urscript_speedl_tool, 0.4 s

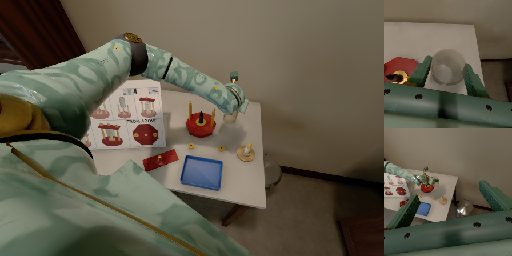R 367 39 81, -11 50 86, 97 -11 20, 110. L 170 506 498, 30 73 61, 90 0 -43, 58. Base. Head 37 53. Camera 1487, 0 80 60, 100 0 0

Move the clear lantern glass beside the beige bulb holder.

speedl(in_tool([0.000, 0.000, 0.000, 0.00, 0.00, 0.00]), a=5) # right
rq_move(0) # right
speedl(in_tool([-0.132, 0.041, 0.081, 0.00, -0.01, 0.02]), a=5) # left
rq_move(132) # left
set_base([0.000, 0.000, 0.000])
set_head([0.00, 0.00])
